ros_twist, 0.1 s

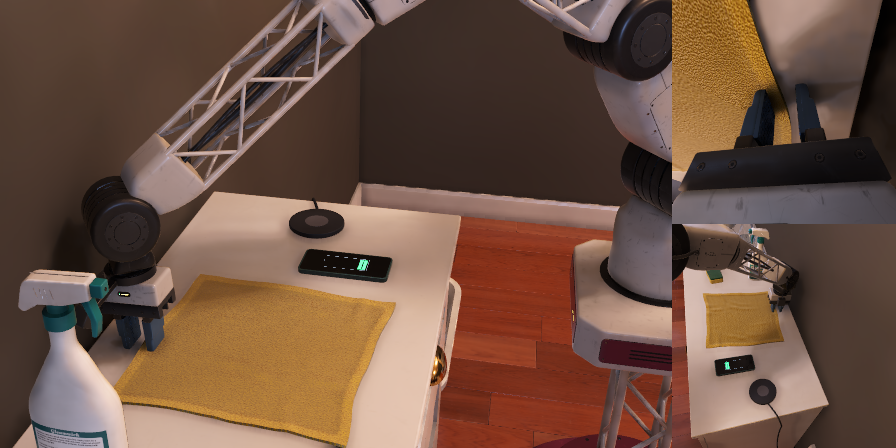R 809 601 14, -6 0 -100, 100 -4 -6, 26. Camera 327 1527 729, 19 -86 -47, -98 -21 0

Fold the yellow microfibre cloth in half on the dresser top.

twist: {linear: {x: 0.000, y: 0.000, z: 0.000}, angular: {x: 0.00, y: 0.00, z: 0.00}}
gripper: {position: 0.003}
